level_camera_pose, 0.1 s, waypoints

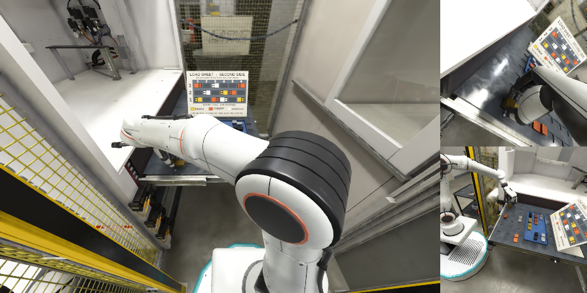R -220 510 470, 13 99 -3, 0 3 100, 24, tips 22 43 176, 33 88 178, 9 89 178, -14 61 79, -31 60 72. Base. Head 0 42. Camera 562, 0 67 74, 100 0 0
R445628368513599497500503600024t500500500i500500500m500500500r500500500l500500500 B500500500 E500500

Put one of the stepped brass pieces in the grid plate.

R445630368513599497500503600009t502521494i499489496m500489496r499500500l501500500 E501499
